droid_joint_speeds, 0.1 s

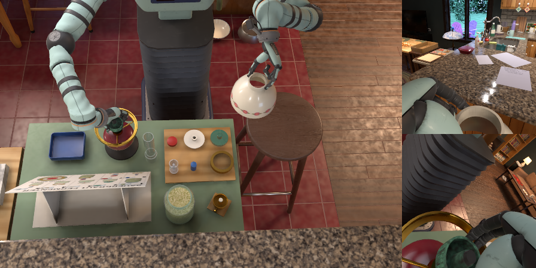R joints 70 50 -57 60 155 -120 -63, 520 -242 179, 0 0 -100, -61 79 0, 47, tips 12 10 105, 18 70 105, 3 69 105. L joints 67 63 -22 115 87 -113 145, 560 223 466, 50 -52 -70, -72 -69 0, 33, tips 12 -7 105, 12 -69 105, 5 -38 52. Torso joints 266. Base. Camera 1214 -48 1432, -45 8 -89, 8 100 4

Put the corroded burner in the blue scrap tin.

[0.00, 0.02, 0.00, 0.04, 0.01, 0.00, 0.02, 0.61, 0.000, 0.000, 0.000, 0.000, 0.000, 0.000, 0.000, 0.000, 0.000, 0.00, 0.00, 0.00, 0.00, 0.00, 0.00, 0.00, 0.77, 0.000, 0.000, 0.000, 0.000, 0.000, 0.000, 0.000, 0.000, 0.000, 0.000, 0.000, 0.000, 0.00]
